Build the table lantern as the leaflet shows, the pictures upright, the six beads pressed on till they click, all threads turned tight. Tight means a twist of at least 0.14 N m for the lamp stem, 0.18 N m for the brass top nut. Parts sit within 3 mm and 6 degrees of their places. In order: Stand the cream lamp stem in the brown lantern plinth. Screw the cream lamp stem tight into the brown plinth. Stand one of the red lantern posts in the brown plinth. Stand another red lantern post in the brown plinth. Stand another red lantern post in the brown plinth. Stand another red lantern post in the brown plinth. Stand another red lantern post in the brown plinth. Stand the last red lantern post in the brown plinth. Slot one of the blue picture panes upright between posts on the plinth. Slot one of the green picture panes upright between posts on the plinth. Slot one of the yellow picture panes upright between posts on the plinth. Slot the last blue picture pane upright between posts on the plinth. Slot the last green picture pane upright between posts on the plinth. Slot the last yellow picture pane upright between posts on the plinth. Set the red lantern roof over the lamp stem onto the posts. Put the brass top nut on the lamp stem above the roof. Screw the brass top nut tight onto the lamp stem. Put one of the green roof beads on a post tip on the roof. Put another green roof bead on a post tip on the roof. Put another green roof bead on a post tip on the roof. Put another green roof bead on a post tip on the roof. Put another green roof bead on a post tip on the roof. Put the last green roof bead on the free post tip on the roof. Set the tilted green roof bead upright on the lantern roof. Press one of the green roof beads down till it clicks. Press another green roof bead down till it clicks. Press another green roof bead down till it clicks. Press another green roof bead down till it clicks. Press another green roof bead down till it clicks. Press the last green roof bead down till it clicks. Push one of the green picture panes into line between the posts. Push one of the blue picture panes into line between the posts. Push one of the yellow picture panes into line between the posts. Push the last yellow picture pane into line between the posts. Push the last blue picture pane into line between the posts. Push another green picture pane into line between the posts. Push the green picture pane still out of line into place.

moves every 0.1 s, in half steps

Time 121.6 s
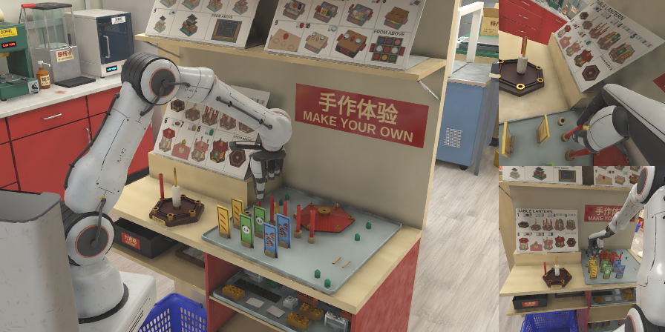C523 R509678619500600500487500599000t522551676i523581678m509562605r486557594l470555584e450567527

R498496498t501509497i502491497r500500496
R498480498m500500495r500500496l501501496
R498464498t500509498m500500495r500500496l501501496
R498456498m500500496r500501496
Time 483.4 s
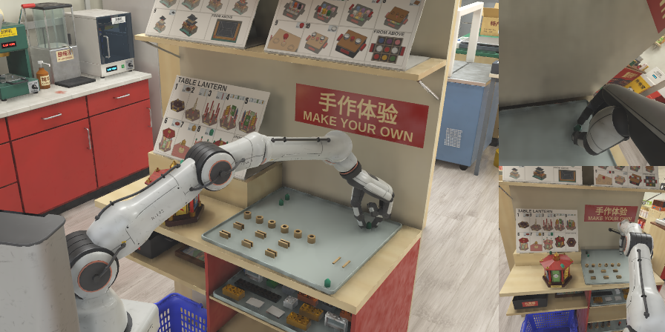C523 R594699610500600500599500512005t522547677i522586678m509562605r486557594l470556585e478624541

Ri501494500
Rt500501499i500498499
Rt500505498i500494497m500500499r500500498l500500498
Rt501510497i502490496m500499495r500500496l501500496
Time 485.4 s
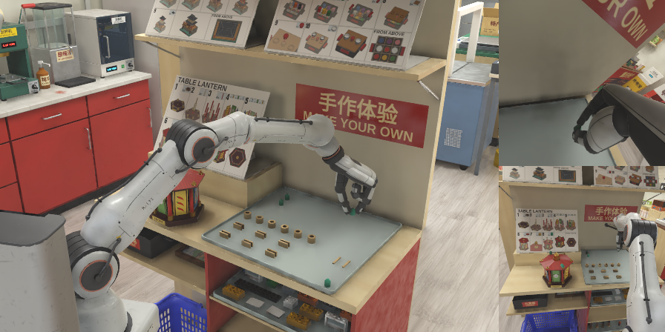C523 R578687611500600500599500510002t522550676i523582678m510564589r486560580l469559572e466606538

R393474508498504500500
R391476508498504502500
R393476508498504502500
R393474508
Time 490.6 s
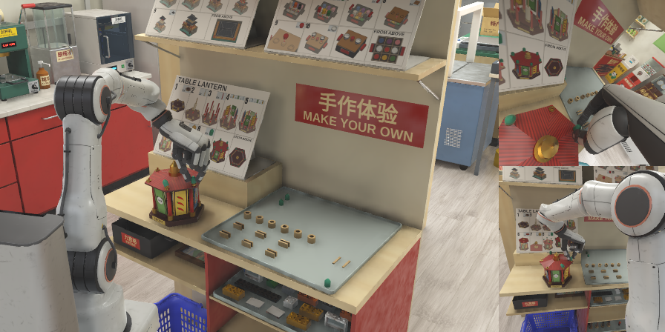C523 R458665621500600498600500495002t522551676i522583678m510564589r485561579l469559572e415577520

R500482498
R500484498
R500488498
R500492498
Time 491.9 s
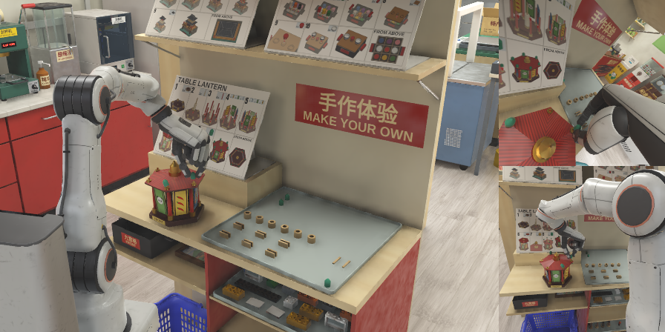C523 R458663622500600499600500494002t522551676i523582678m510564589r485561579l469559572e415577519

R498502498499500496500
R498502498499500496500
R500500498499500496500
R500500500501500496500
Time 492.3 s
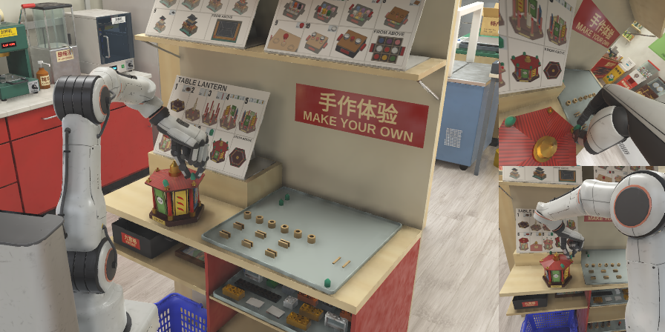C523 R458663622504600497600496494002t522551676i523582678m510564589r485561579l469559572e414577520

R500502500501500496500
R500502498
R500506498
R500508498
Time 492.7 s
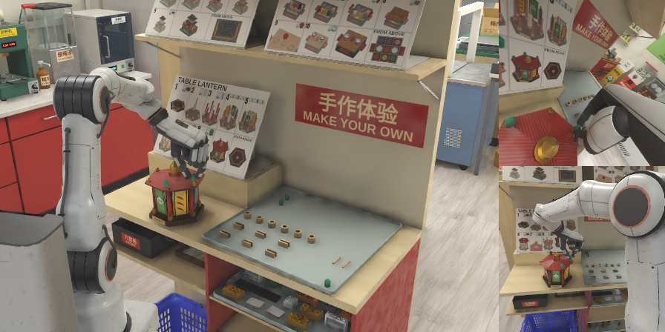C523 R458664622505600498600494494002t522551676i523582678m510564589r485561579l469559572e414577520

R500510498
R500508498
R501510496
R500498498
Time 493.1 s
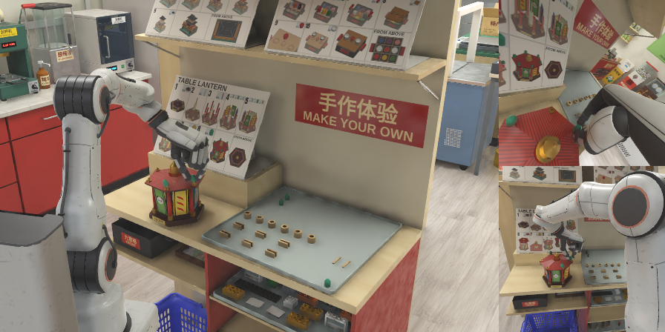C523 R458665622506600498600494495002t522550676i523582677m510564589r485561579l469559572e414577521

hold
hold
hold
hold
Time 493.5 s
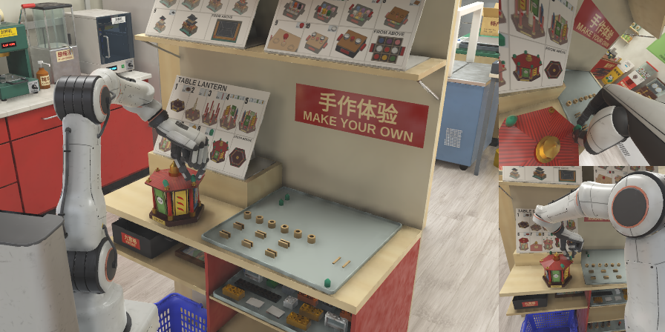C523 R458665622505600498600494494002t522550676i523582677m510564589r485561579l469559572e414577521

hold
R501500496t501508498i501493498
Rt500502500i500498500
Rt500499500i500501500
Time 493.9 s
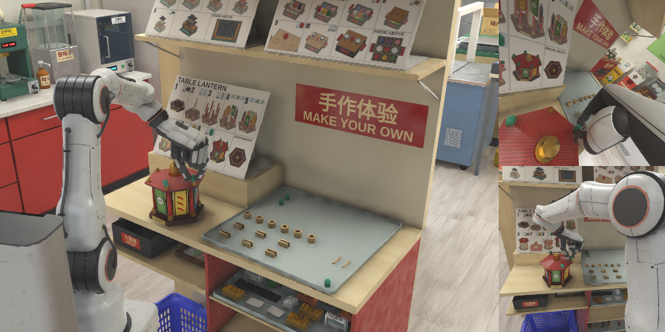C523 R458665622505600498600494494003t522550676i522583678m510564589r485561579l469559572e414577520

Rt500499500i500501500
Rt500498500i500502500
Rt500498500i500502500
hold
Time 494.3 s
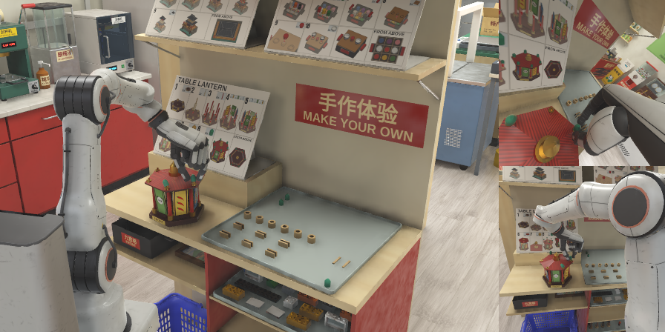C523 R458665622505600498600495494006t521547676i523585678m510564589r485561579l469559572e414577521

Rt500498500i499502500m500498504r500498503l501498503
Ri499503500m500499506r500499505l500499505
Rt500498500m499499511r501496506l501496505
Rm499499509r500498508l501498506
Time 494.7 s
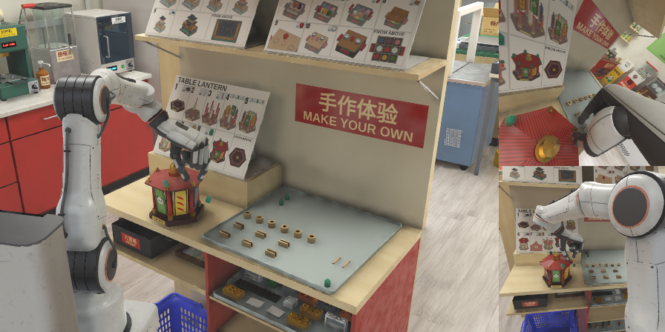C523 R458665622505600498600495494009t521545676i522589678m509562598r486557586l469556578e414577521

Rm499501506r500500505l500500505
Rt500499501m500500503r500501505l501500505
Rm500500503r500500503
Rm500500503r500500503l501500502
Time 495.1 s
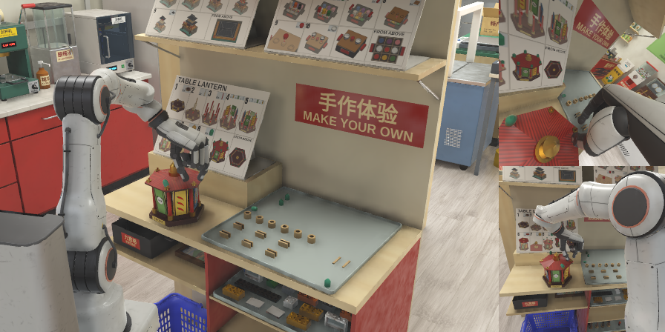C523 R458665622505600498600495494010t521544677i522589678m509562603r486558592l470555584e414577521

Rm499500503r500499502l501500501
hold
hold
Ri501500500
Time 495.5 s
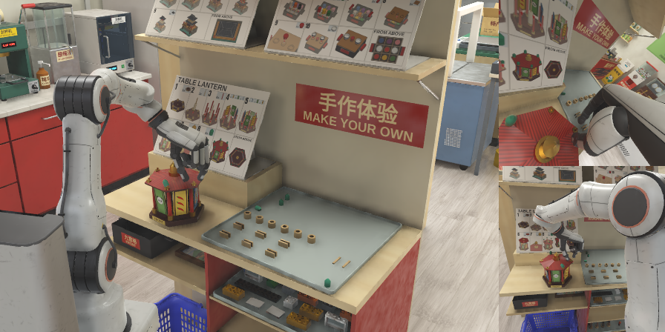C523 R458665622505600498600494494010t521544677i522589678m508562605r486557594l470555584e414577521

hold
Rm499500500
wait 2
Rm499500500
hold
Ri501500500m499500500
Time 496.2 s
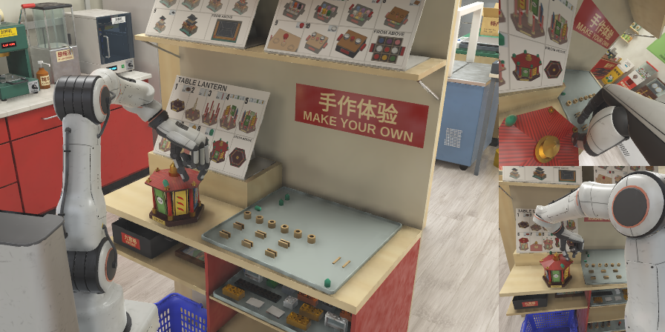C523 R458665622505600498600495494010t521544677i524588678m507562606r486557594l470555584e414577521

hold
hold
R502480498500498500500i501501500m499500500
R510464502t500503500i500499500
R533468510500494500500t500504499i500498499m499500499r500500499
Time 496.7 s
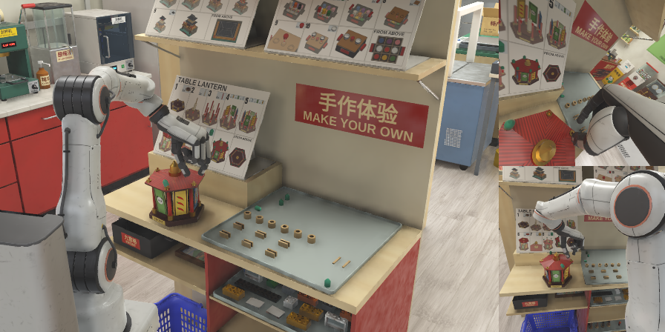C523 R460660623506600498600494496008t521545677i525587678m506562606r486557594l470555584e414577520

R557488521500488502500t501508498i501494498m499500497r500501497l500500498
R576508527500484502500t500501499i500502500m499500500r499500500l500500501
R588520531502482502500t501503499i501500500m499500500r499500500l501500500
R590528531504480503500t500506499i501496499m499500496r500501496l501501497
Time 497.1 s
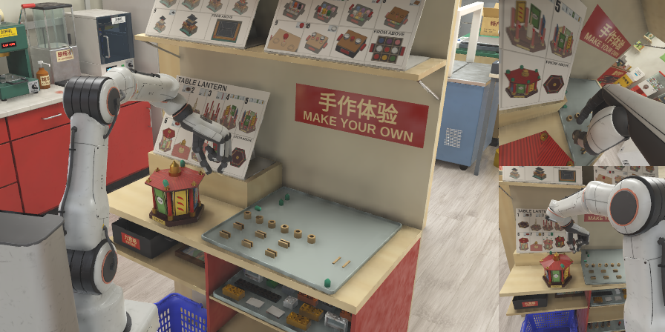C523 R477663629503600497600497508002t522550675i527585677m505562605r485557593l470555584e418578524

R591526533504480501500t501510498i502491498r500500496
R591526533504480501500m499500495r500500496l501500496
R589526533504480501500t499491502i501507503m498499503r500500503l500500503
R592528531504482501500m498500504r500500503l500500502
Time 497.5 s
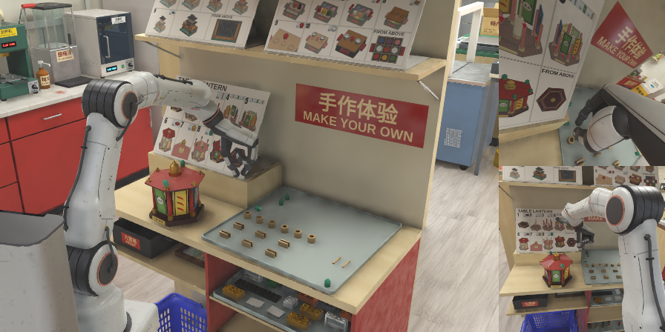C523 R496669637502600498597499524000t522552675i528582677m503562602r486557591l470556582e426582531

R590528531504482501500m499500503r500500503l500500503
R589528533504480501500m499500502r500500502l500499502
R589528533504480501500i501501500m499500502
R588532531504482501500l501500501
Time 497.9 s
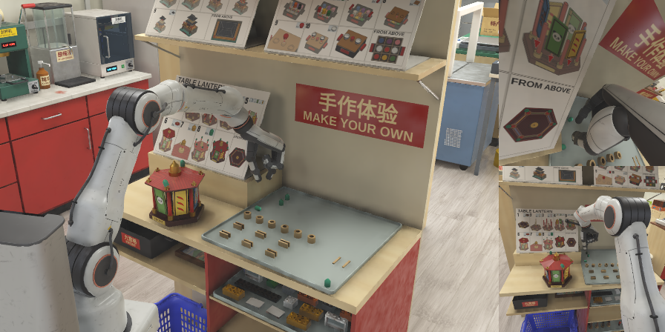C523 R516676645500600498593501538006t521547676i530586678m502562605r486557594l469555585e437589539

R582542530504484499500i501501500m499500501
R561556522504488499500
R538564513504492499500m498500500
R519556506504496499500i501501500
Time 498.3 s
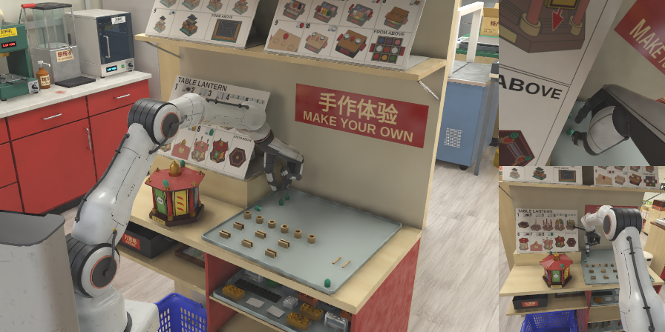C523 R528688649499600499589501545007t521546676i531586678m501562606r486557594l470556585e446598546

R506538501
R500520500i501501500m498499500
R498508500
hold
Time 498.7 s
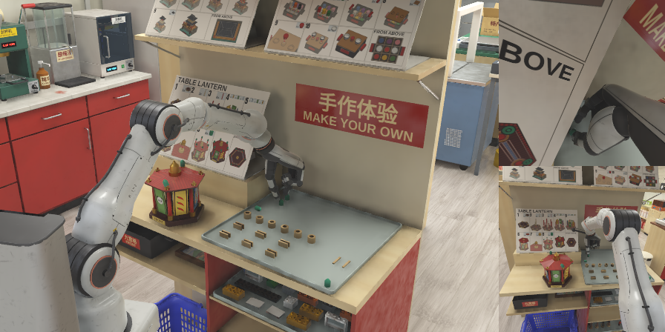C523 R529693649500600500589500545006t521546676i532586678m501562606r485558594l470556585e447599547

hold
R498498498
hold
Rr499500500
hold
hold
R496498497
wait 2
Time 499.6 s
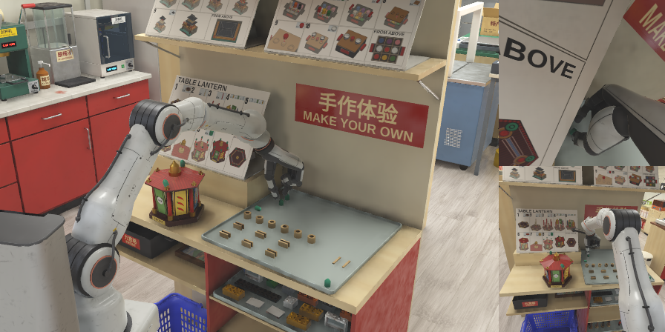C523 R528693649500600500589500545006t521546676i532586678m501561606r484557594l469556585e447599547

hold
Rr499500500
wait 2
R501510494
R502524490
R500532492
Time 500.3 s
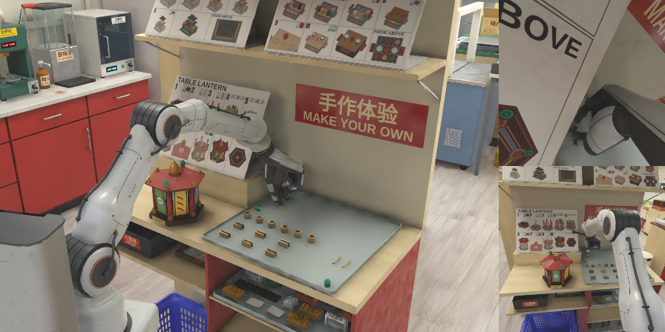C523 R529696648500600500589500545006t521546676i532586678m501561605r484557594l469556585e447599547

R499526496
R498516498
hold
Rt500503499i496501499m502500500r501500499l501500499
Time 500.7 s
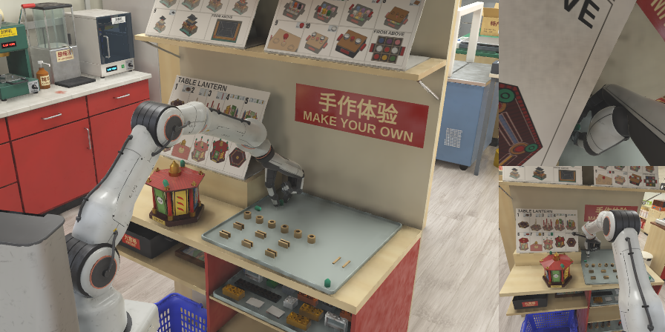C523 R529699648500600500589500545006t521546676i532585678m501561605r484557594l469556585e448600548

Rt501507499i496497499m503500497r501500497l501500497
Rt501511497i496493497m504499495r501500496l501500496
R500498498t502512497i498491498m503499495r500500496l502501496
R500488498t501509497i498493498m502500495r500500496l501501496
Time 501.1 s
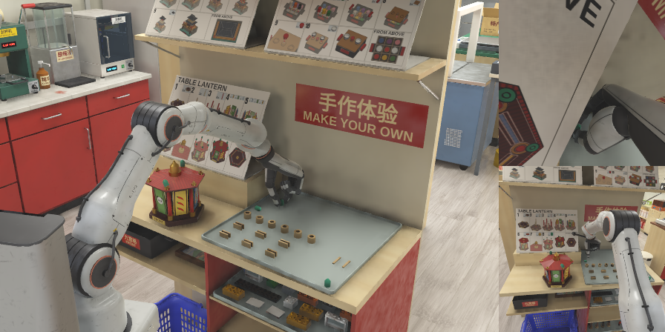C523 R529699648499600500589501545000t521551675i527583677m505560600r485557589l470556580e448600548

R500474498m502500495r500501496l501501496
R498466500i499492498m502500496r500501496l500501497
R498470500i499492497m502500496r500501496l500501497
R498484498m501500496r500501496l500501497
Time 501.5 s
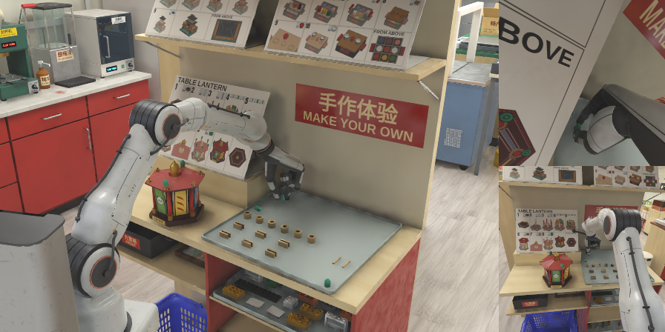C523 R529693648500600500589500545000t521552675i525583677m508561594r486558584l469558576e447599546

Rt501508498i500491497m501501496r500501496l500501497
Ri501491497m500501497
Rt500509498i500491498m500502498r500502498l500501498
R498494500
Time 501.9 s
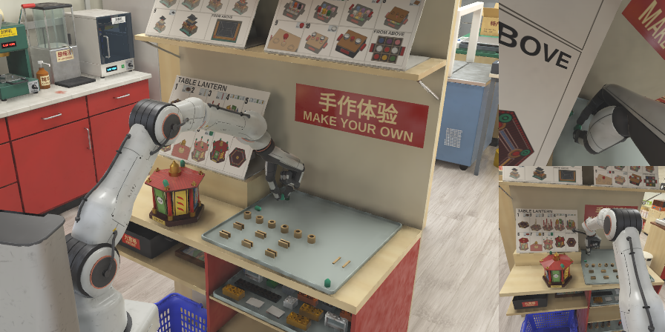C523 R529693648500600500589500545000t520551676i524583677m508563590r486560581l468559573e447598546

R498478500m501502499r500502498
R494458497500498500500t501510497i501489496
R483436491500492500500
R470424484500484500500
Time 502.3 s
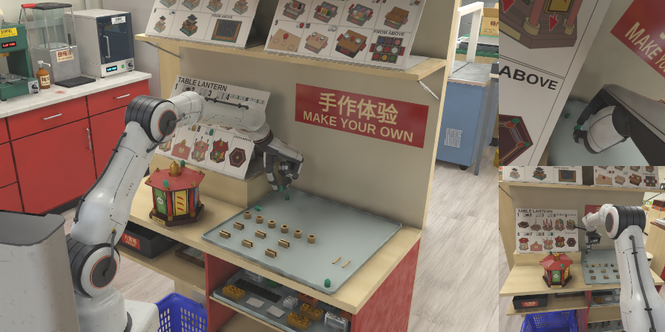C523 R526683647500600500587500549001t520551676i523583677m509564589r486561579l468559572e445595544

R455428477502474500500
R442446471502468500500t500510497
R437464468502466500500
R433476467502464502500
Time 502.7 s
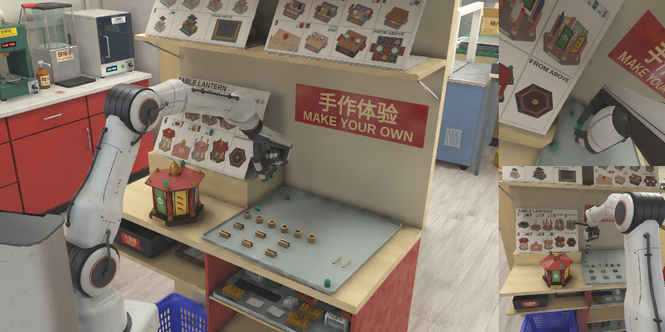C523 R514672641501600502573498569001t519551676i523583677m509564589r486561579l468559572e438585532

R434484471502466502500
R433484475502466502500
R433484479500464502500
R434484485502464502500
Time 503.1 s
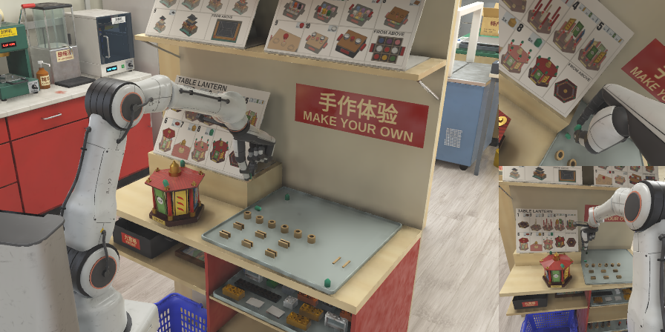C523 R500669636502600502552497585001t518551676i523583677m509564589r486561579l468559572e431580522

R432484491502464502500
R434484496502464502500t500510497
R433484502501464504500
R431484507501466504500
